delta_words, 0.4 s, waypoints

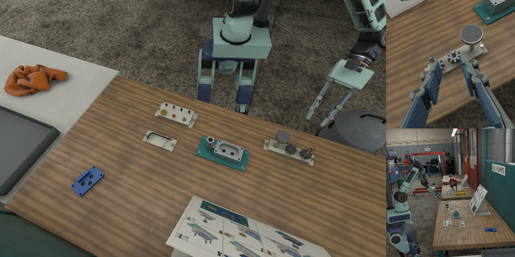R 428 529 370, -42 71 -56, -80 0 60, 34. Base. Camera 681, 1 85 52, 100 -1 0

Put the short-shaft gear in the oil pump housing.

R left 49 down 89 near 59 tipnear 1 close 14
